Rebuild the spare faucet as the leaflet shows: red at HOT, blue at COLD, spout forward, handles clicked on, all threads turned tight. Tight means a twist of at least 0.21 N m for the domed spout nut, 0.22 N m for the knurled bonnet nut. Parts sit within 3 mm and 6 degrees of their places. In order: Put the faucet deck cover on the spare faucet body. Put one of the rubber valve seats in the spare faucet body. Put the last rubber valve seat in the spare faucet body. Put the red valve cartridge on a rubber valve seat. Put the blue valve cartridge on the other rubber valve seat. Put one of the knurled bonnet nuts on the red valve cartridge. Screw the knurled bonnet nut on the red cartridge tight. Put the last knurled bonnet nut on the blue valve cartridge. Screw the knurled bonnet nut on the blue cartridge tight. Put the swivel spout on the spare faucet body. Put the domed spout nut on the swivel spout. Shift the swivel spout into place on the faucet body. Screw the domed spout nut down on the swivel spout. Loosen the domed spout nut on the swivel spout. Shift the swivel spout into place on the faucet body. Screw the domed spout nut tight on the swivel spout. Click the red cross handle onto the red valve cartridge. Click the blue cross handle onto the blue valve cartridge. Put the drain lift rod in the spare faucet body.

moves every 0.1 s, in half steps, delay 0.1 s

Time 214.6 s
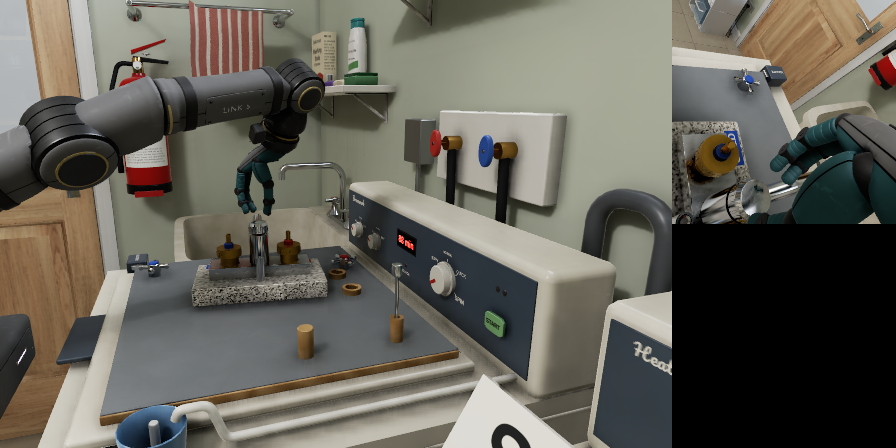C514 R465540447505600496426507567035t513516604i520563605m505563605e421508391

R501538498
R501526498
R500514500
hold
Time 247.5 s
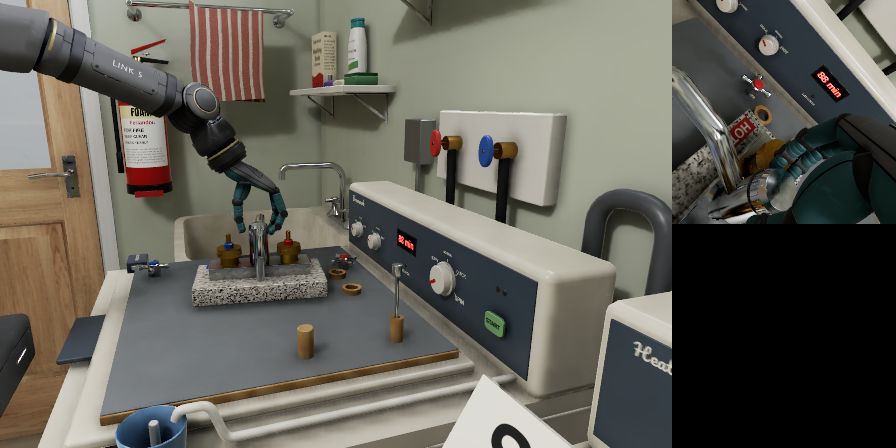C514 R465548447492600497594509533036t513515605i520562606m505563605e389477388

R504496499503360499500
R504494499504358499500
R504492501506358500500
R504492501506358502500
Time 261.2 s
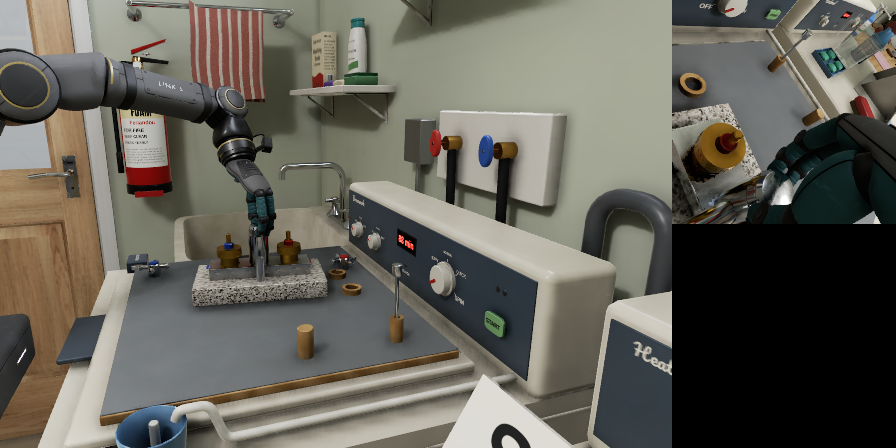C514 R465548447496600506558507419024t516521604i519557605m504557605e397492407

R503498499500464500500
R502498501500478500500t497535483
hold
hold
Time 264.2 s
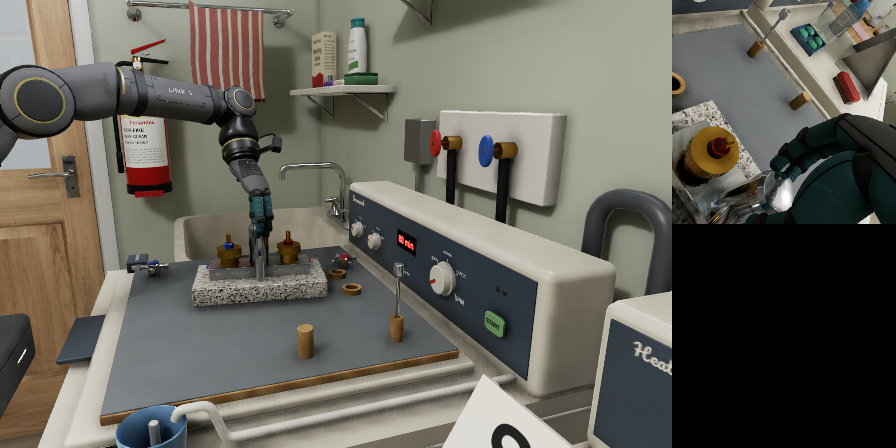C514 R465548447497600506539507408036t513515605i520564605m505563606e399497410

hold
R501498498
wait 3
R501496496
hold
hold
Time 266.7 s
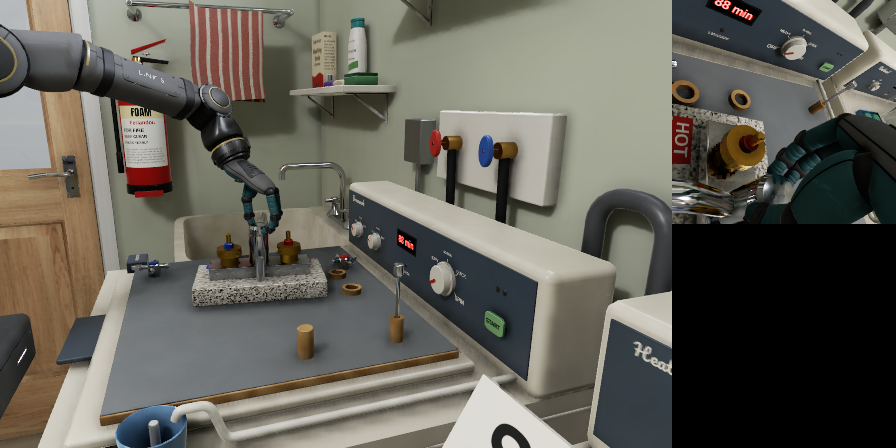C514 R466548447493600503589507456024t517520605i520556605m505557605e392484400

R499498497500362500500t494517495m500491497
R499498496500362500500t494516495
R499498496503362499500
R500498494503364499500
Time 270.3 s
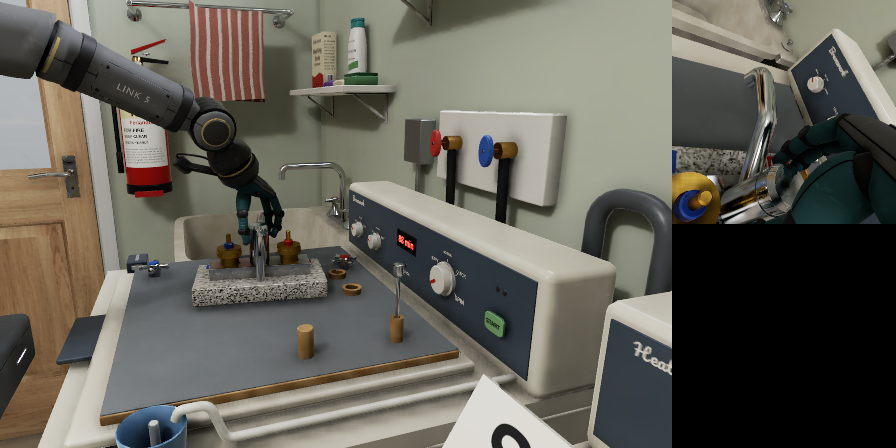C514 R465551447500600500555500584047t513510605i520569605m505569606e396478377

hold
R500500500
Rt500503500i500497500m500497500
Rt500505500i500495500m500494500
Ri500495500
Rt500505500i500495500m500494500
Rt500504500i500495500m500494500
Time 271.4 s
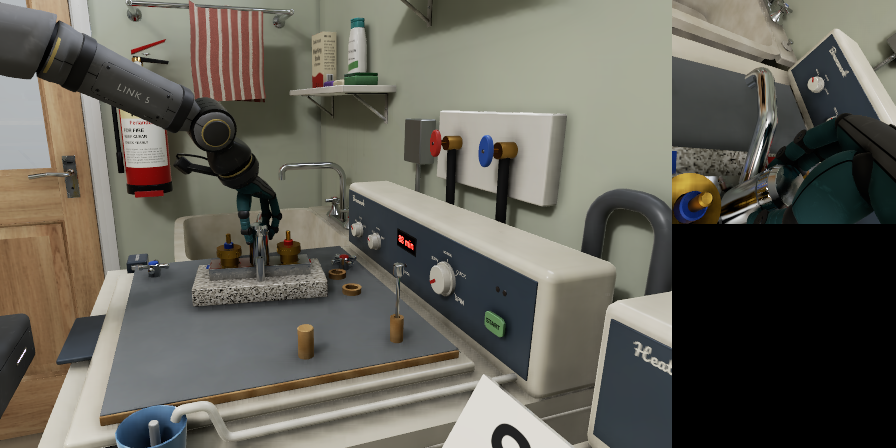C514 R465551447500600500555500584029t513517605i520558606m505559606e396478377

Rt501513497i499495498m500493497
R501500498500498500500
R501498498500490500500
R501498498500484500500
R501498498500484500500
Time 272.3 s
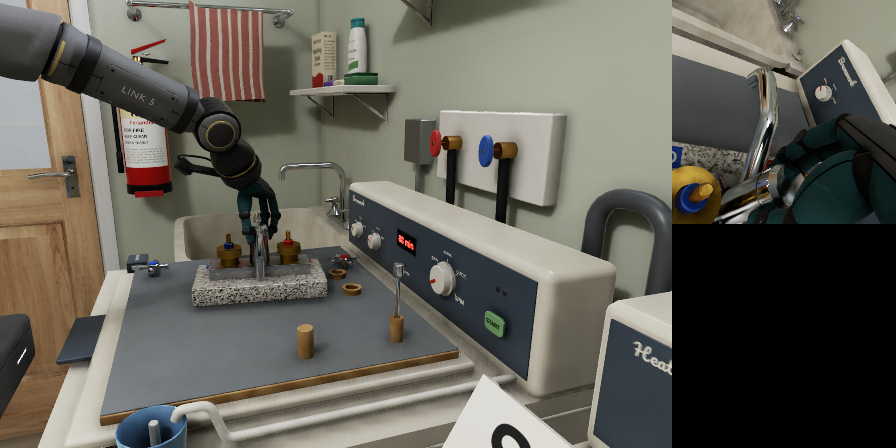C514 R465551447500600499548500588028t513518605i520558605m505558606e398479376

R501498498502498501500
R501498498500496500500
hold
hold
hold
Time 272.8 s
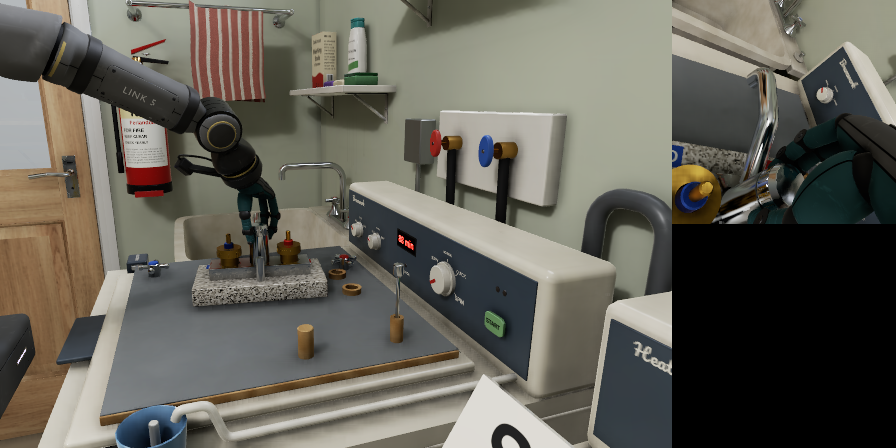C514 R465551447500600499546501589028t513518605i520558605m505558606e398479376

Rt500509498i499496499m500495498
Rt500503500i500499500m500498500
Rt500499500i500501500m500501500
Rt500499500i500501500m500501500
Rt500498500i500502500m500502500
Rt500498500i500502500m500502500
Rt500495500i500506500m500507500
Rt500494500i500507500m500508499
Ri500506500
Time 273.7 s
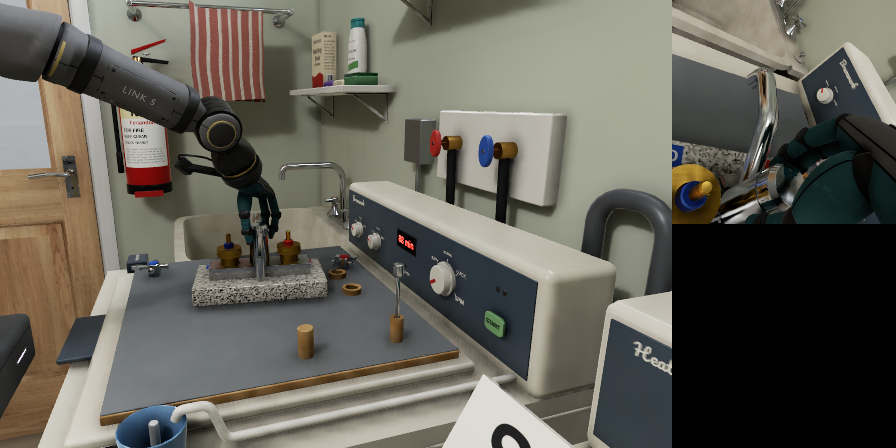C514 R465551447500600499546501589038t513514605i520564605m505564606e398479376

Rt499497500
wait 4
R501496498
R501490498
R501484498
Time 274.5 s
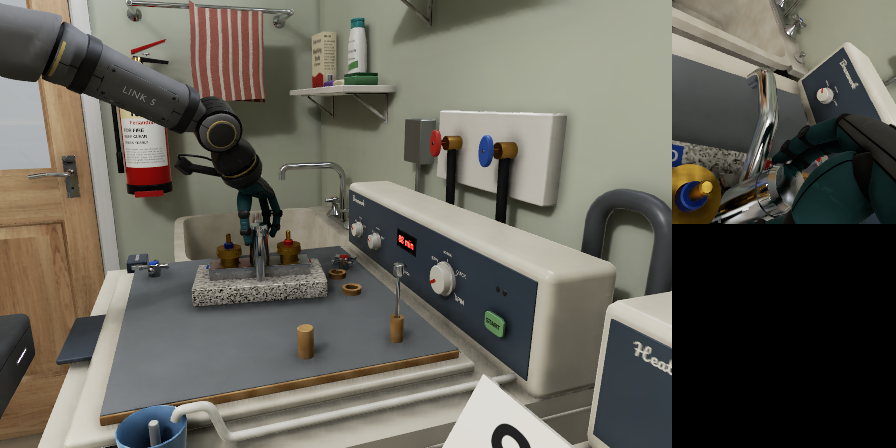C514 R465551447500600499546501589047t513510605i520568605m505569605e398479376

R500480500
R500478500
hold
hold
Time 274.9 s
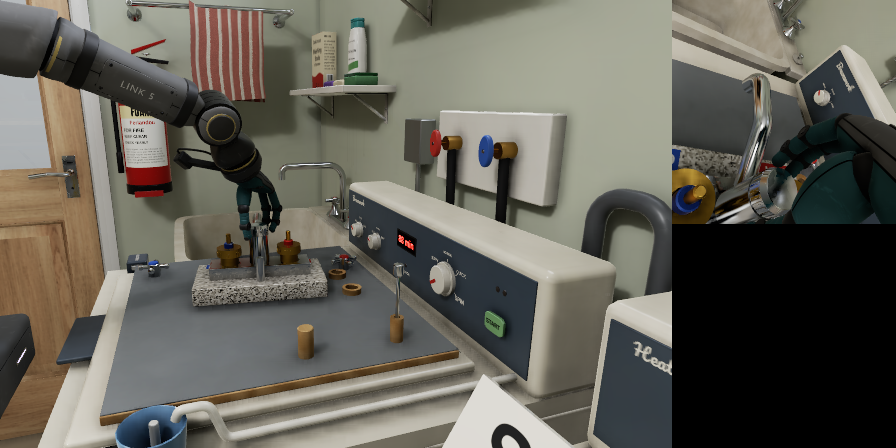C514 R465548447500600499546501589047t513510605i520568605m505569605e397478376

R501496498
hold
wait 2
R501500498500498500500t500506500i500495500m500495500
R501500498500494500500
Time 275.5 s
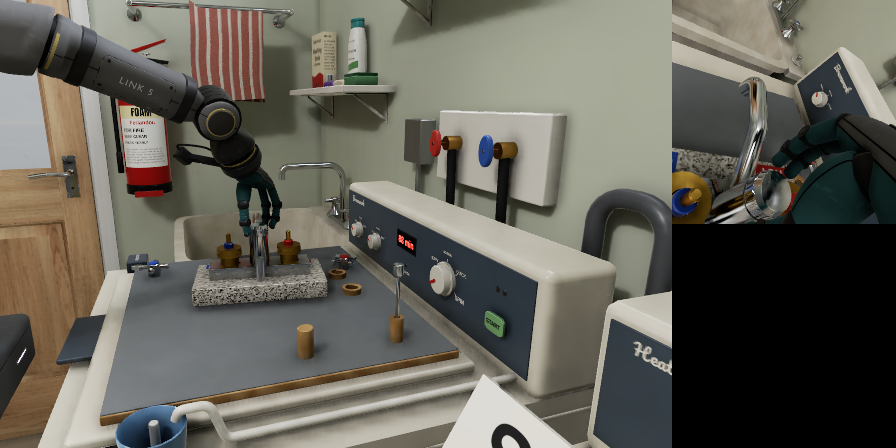C514 R465547447500600499546500589047t513510605i520568605m505569605e397478376

R501500498500486500500m500495500
R502500501499472502500t500504499i500498500m500498500e526514486
R502500501495442502500t500501500
R502498501493408502500
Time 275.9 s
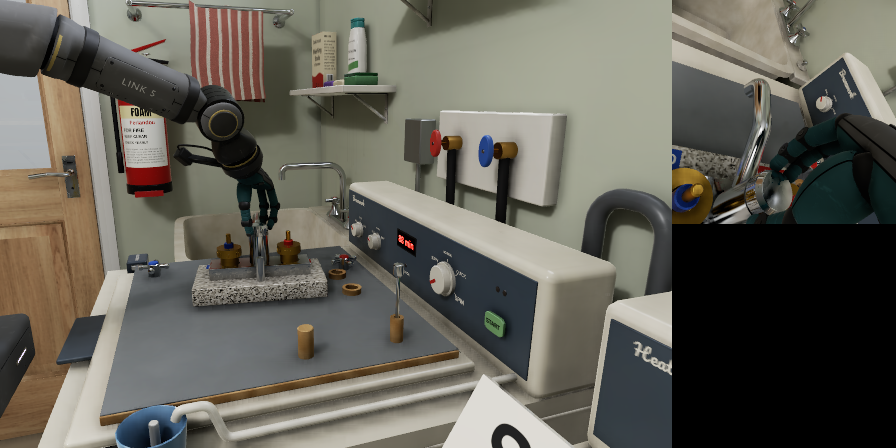C514 R465547447500600499540501592036t513516605i520563605m505563605e398479375

R502498501491384501500t500499500
R503498499491372501500
R501500498494368500500
R499500496496374499500
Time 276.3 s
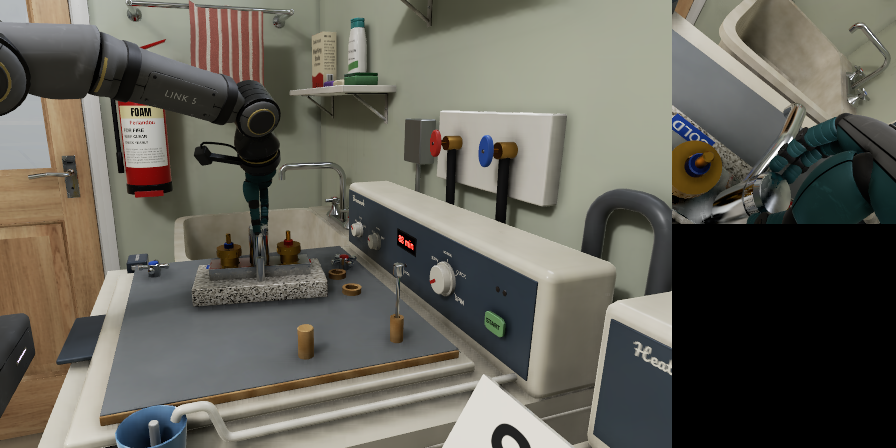C514 R465547447501600494486506599035t513516605i520563605m505563605e411489375

R499502496499408502500
R499502496499448502500
hold
hold
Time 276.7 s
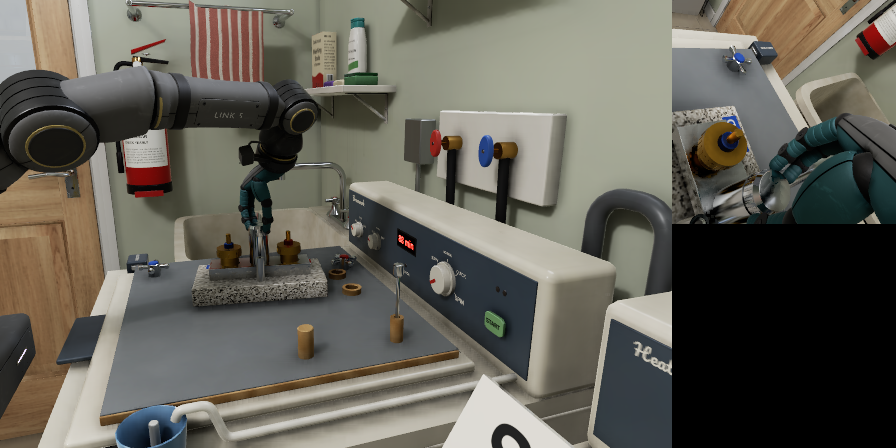C514 R466547447505600495436507577035t513515604i520563605m505563605e420502384

hold
hold
Rt500503500i500497500m500498500
R500500500500504500500t500505500i500495500m500495500
Ri500495500
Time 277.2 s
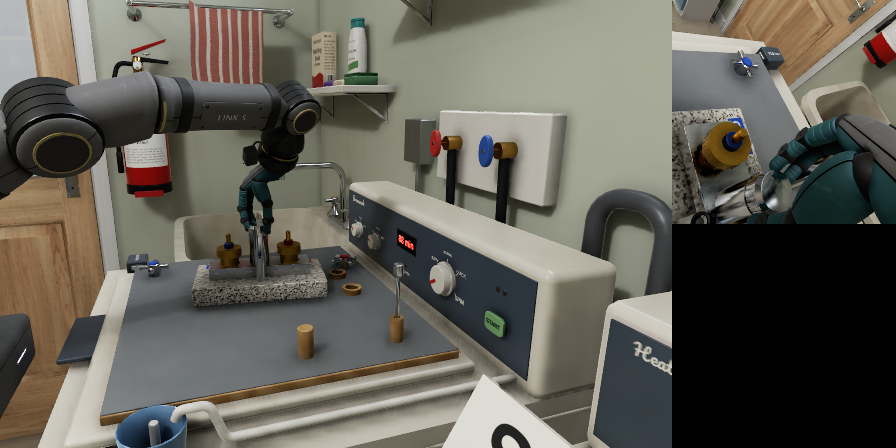C514 R465547447504600495434507575035t513516604i520562605m505563605e421503385

R500498500500508500500t500504500i500494500m500495500
R501498498500514500500t500499500i500499500m500501500
R501498498500528500500t501513497i499493498m500495498
R501498498501560498500t502526492i498488496m500489496
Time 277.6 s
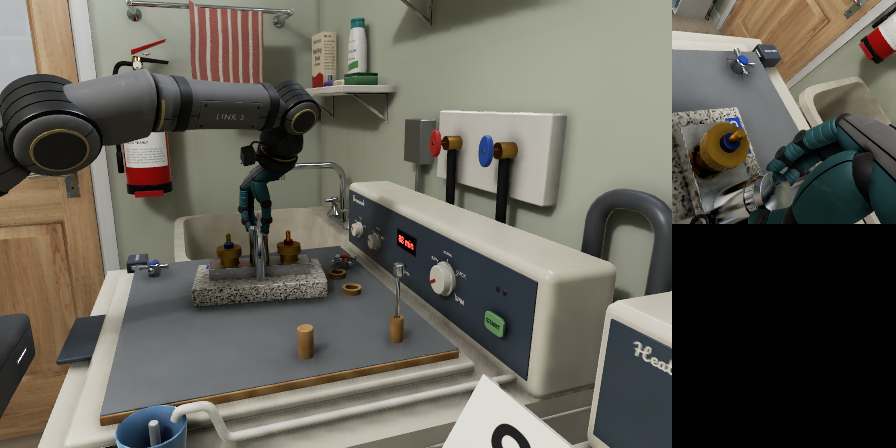C514 R465547447504600494437507577028t513518605i521559606m505559605e420502384

R503498499501594498500t503530489i498485495m499487495
R503498499501620498500t503523492i498488497m499491497
R503498499500632500500t503524492m500490497
R503498499502636501500i497488496
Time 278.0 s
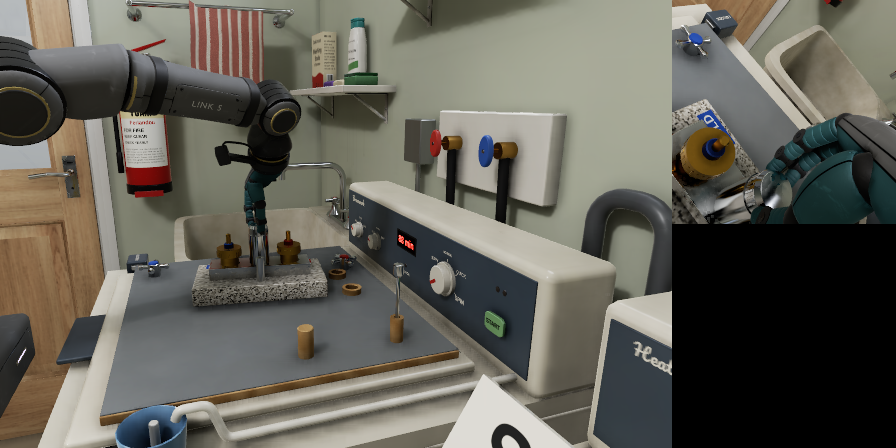C514 R465547447502600493473508596024t513521604i521558605m505557604e414492377

R503500499502638501500t503527490i497486496m500489496
R503500497501638498500t504531487i497484495m499487495
R503498497501638498500t505533486m499486494
R503498497501638498500t505532486
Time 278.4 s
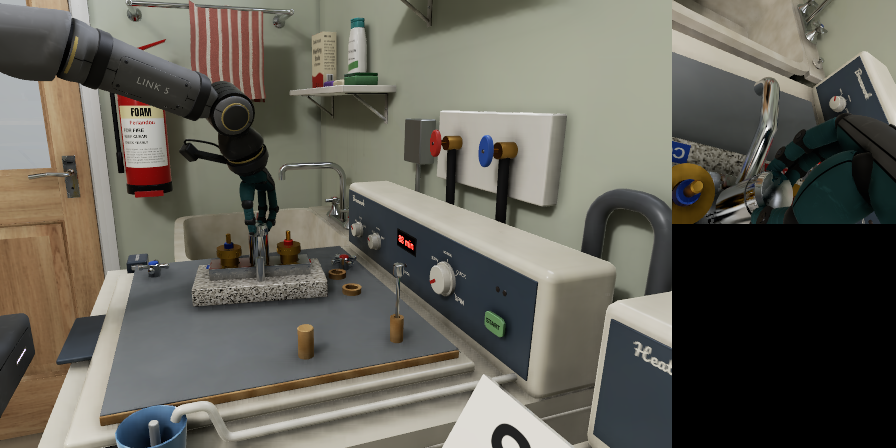C514 R465548447496600493546508588024t512521604i520557605m505557605e399480378

R503496497501638498500i497483494
R503496497501640498500
R503496497499638497500
R503496497499632497500
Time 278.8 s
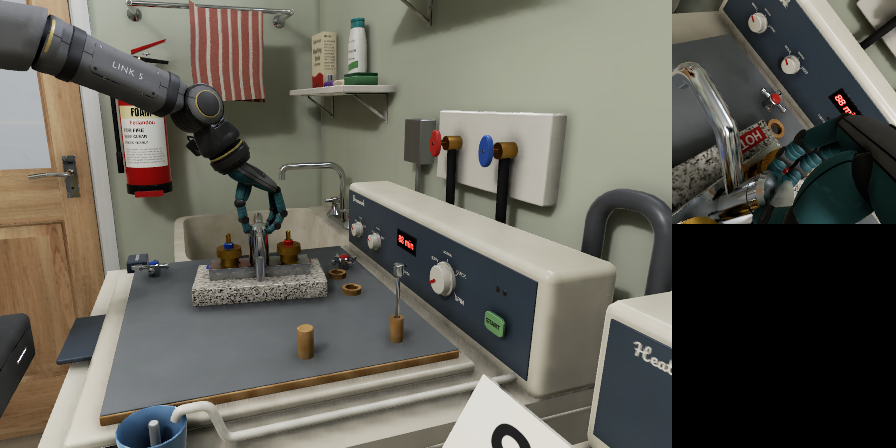C514 R465548447492600498594509534024t511521604i520557605m504558605e389477386

R504496495497622497500
R503494497497610497500
R503494499497600497500t513531487
R502494501498592499500
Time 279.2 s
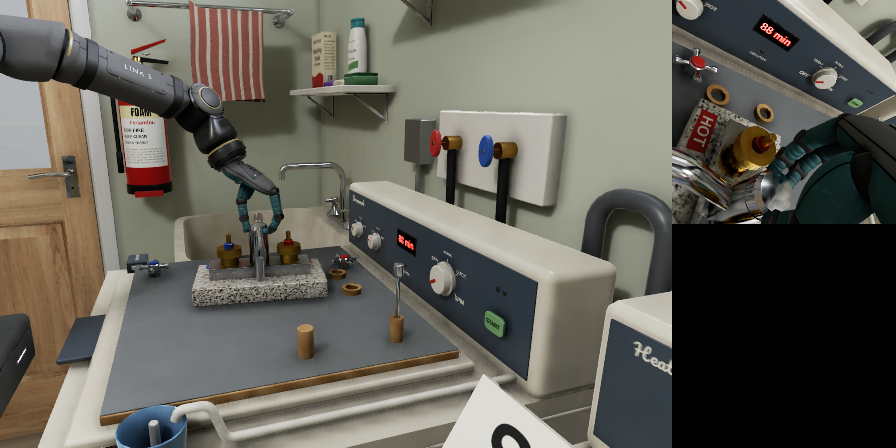C514 R465548446493600503594508468021t504523603i520557605m504555604e390481396

R502496505498584499500t516531487m501492497
R502496507500578500500
R504500508500570500500t518527487i498484494
R505502508500550500500t513528488i498481494m499487495
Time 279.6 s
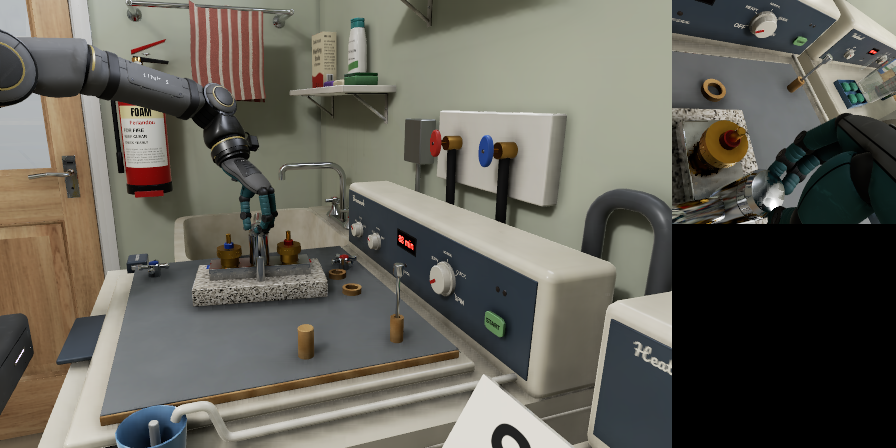C514 R465547445495600505569507428014t502528602i519556605m505552603e394488404

hold
hold
Rt511511496i499484495m500490496
Rt508506498i499488496
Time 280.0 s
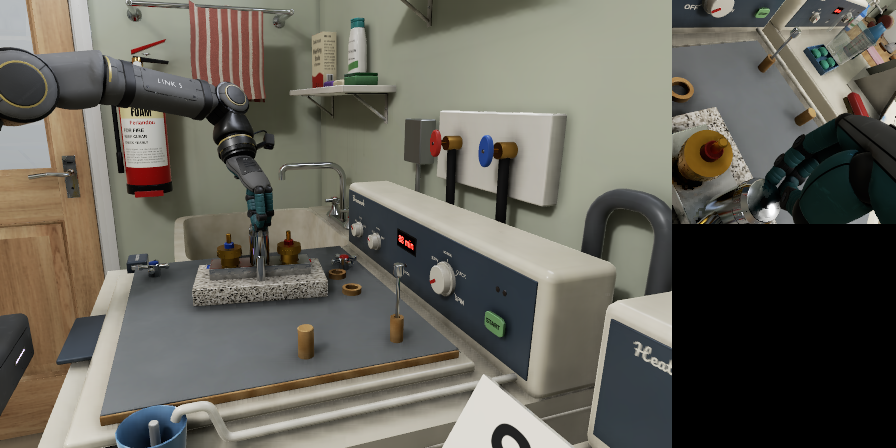C514 R466546445497600506551506414000t506546596i518549604m504550604e397492408

Rt507504499m500488495
R495506513501502503500t506501501i499490497m499489496
R493508512501514503500t506496503i500493498m499491497
R493508512501530503500t505492505i500495499m499494498
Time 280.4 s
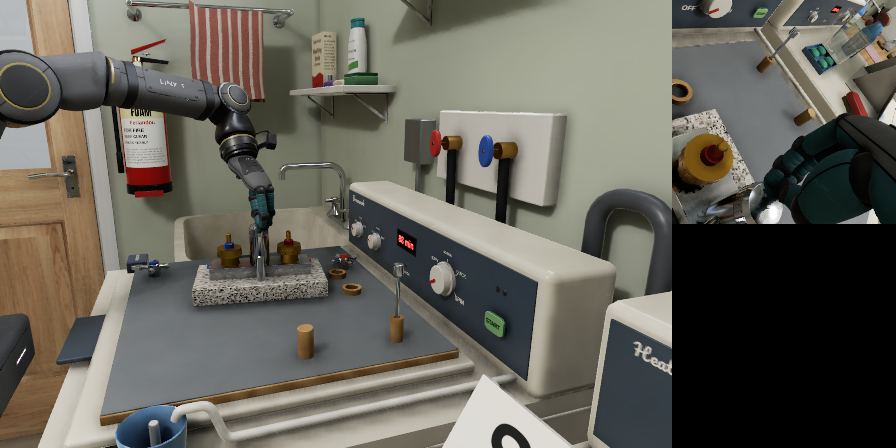C514 R466546445498600506550506414000t508547596i519547604m506551605e397493408

R493508512501544503500t504487506i500498499m500496498
R495510513501550503500
R495510513501538503500m500496498
hold
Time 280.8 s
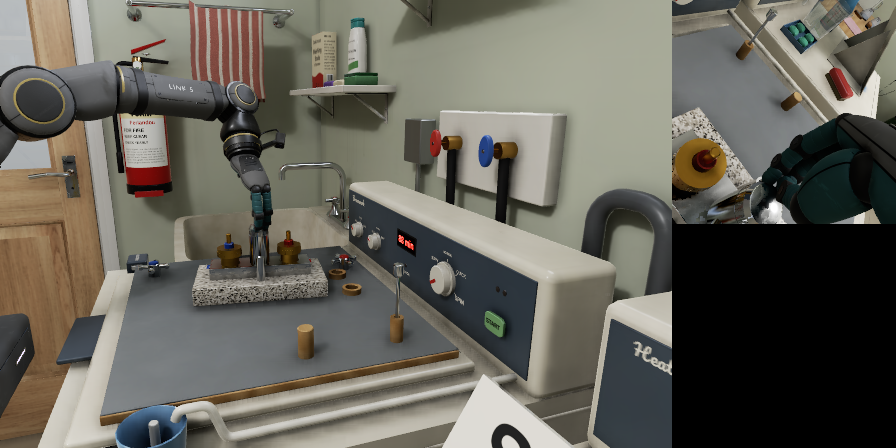C514 R466546445499600507532507405000t510547597i520548605m505552606e400498411

hold
hold
hold
hold
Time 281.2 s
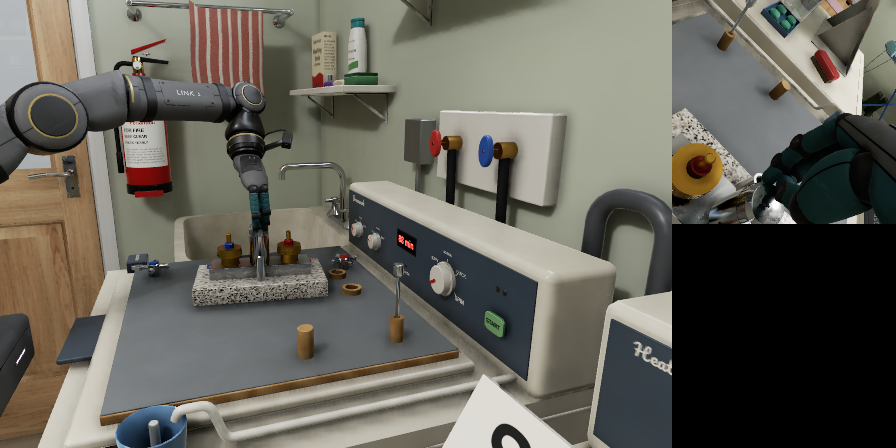C514 R466546445500600507522506403000t511547596i521549605m506552606e402502412

Rt502486507i499498500m500496499
R497510509501494504500t502479508i500505501m500502500
R497510509501486504500t502471508i500511501m500509500
R497510509501470503500t501469508i500513500m500511499
R498510512501434503500t501464508
R498512512501394503500t501460508e450410445
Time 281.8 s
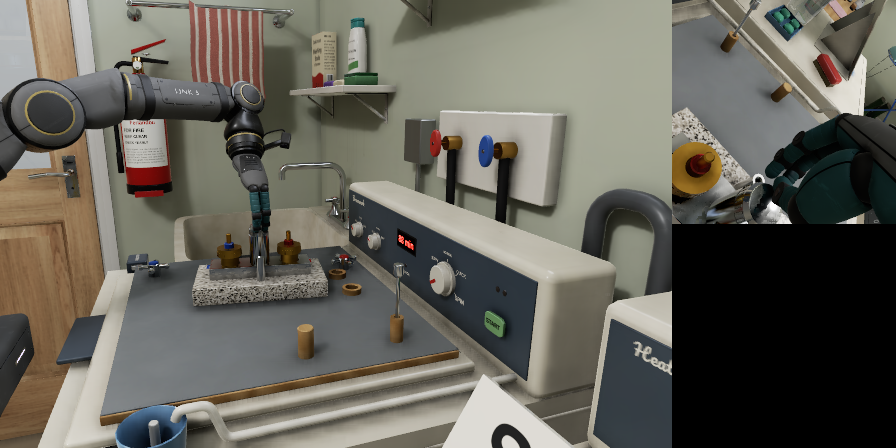C514 R466545445499600506527506404003t513543597i520558606m506559606e401500412

R496516511499366504500t500458506e442400426
R493518512499350504500t500455504
R489520517499344504500t499454502
R487520519497350501500t499453501
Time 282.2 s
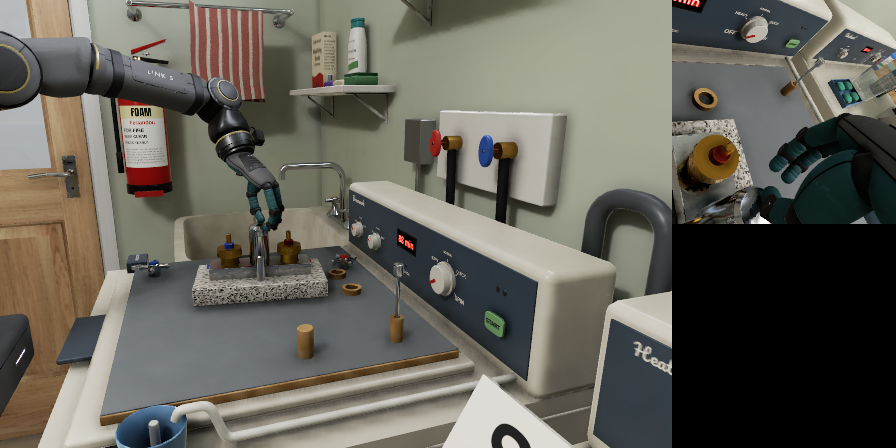C514 R467545445496600505577507436018t515533599i520563605m506563605e394485401

R490520509496390499500t500468498
R498500499499434497500t500509501
Rt499522503
Rt499523502
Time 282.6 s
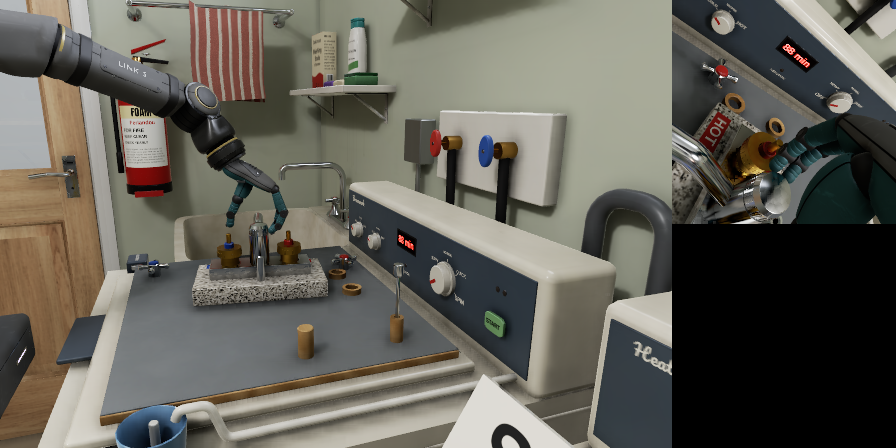C514 R465547447493600500600507497059t514492602i520563605m506563605e389478391

hold
Rt499507500
hold
Rt500501500i500497500m500498500
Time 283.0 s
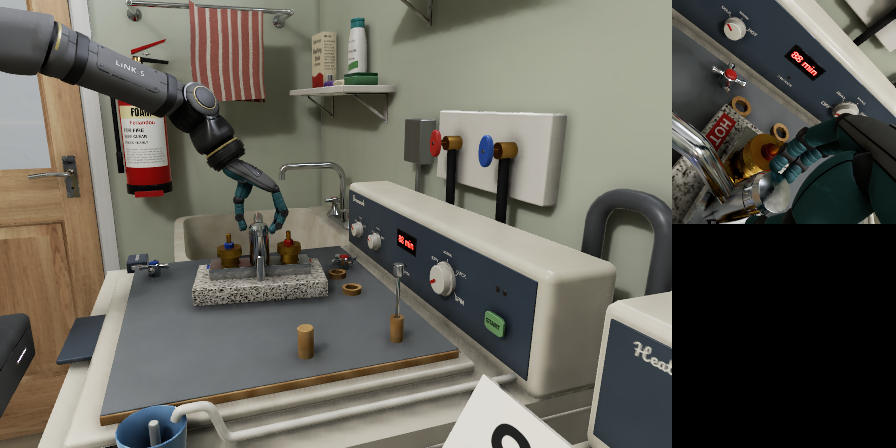C514 R465547447493600499600507501037t513514605i520563605m506563605e389478390

R502500501500502500500t500505500i500495500m500495500
R502500501500504500500t500505500i500495500
R502500501500506500500t500505500i500495500m500495500
R500500500502508501500t500500499i500495500m500495500
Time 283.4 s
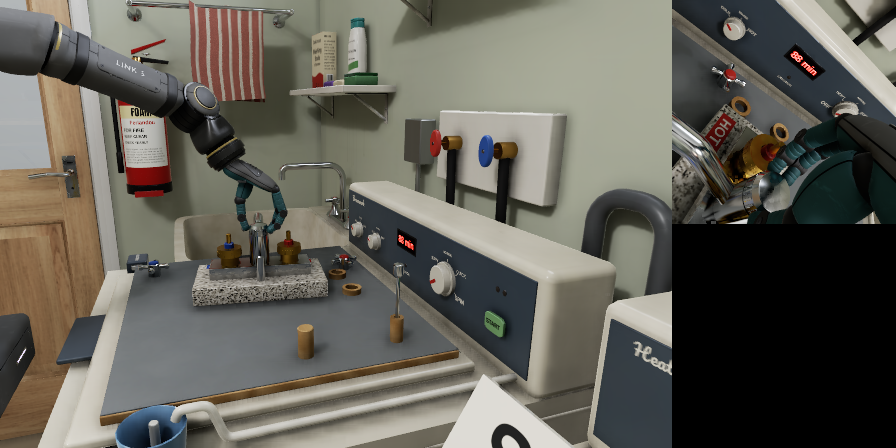C514 R466547447493600499600507501029t513518605i520559605m506560605e389478391

R501500498502514501500t500502499i499499500m499500500
R501500498500524500500t501515496i499494498m499495498
R501500498500548500500t503528491i498488496m499489495
R501500498500572500500t505535486i498483494m499484493
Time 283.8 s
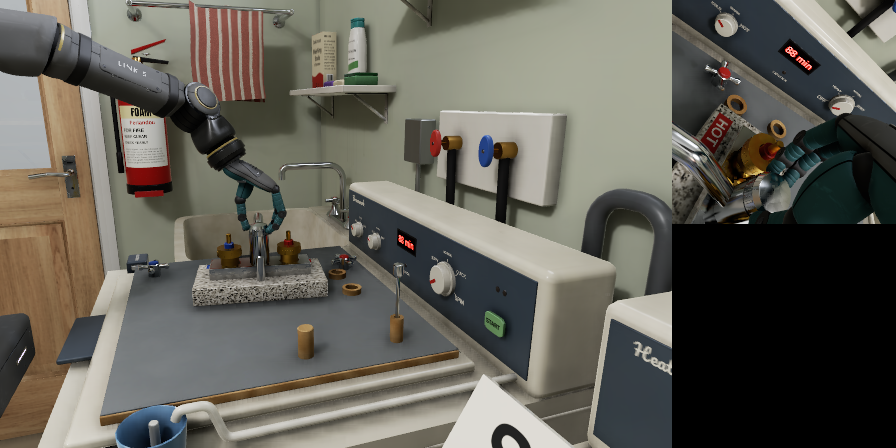C514 R466547447493600501600507494027t512518604i520557606m505558605e389478392

R501500496500586500500i497483494
R501500496500590500500i497483494
R501500496498588499500t510532487m500484493
R500500494498584499500t513532487
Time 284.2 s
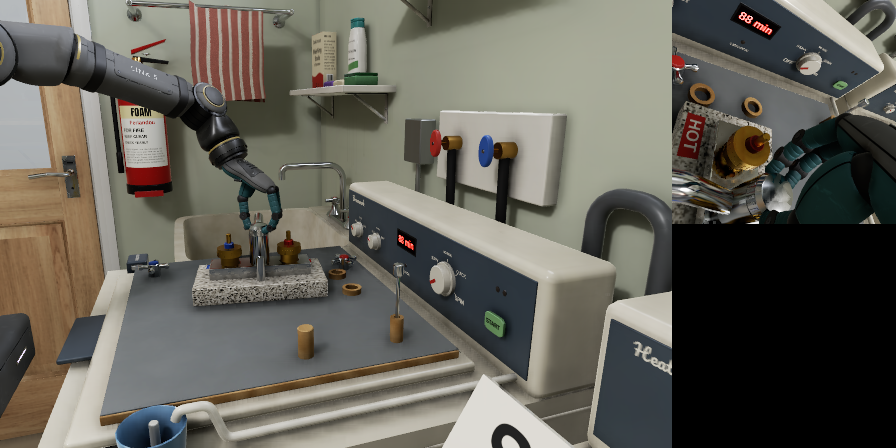C514 R465547447493600504589508455022t505522603i521556605m504558605e391483399

R498500495498578499500
R498500495498572499500t517532487
R500500500500550500500
Rt519531486i495482493
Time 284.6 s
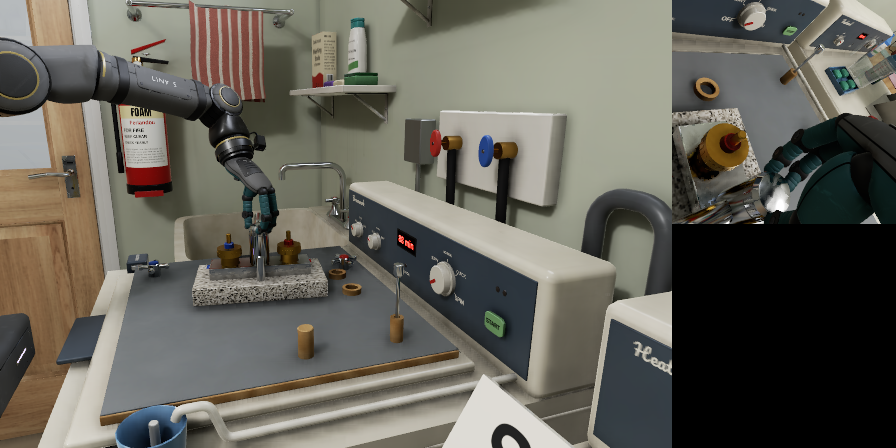C514 R465547447496600505562507421019t503524603i522555605m504555604e396490406

R502500501500512500500
hold
Rt522530486m501487494
hold
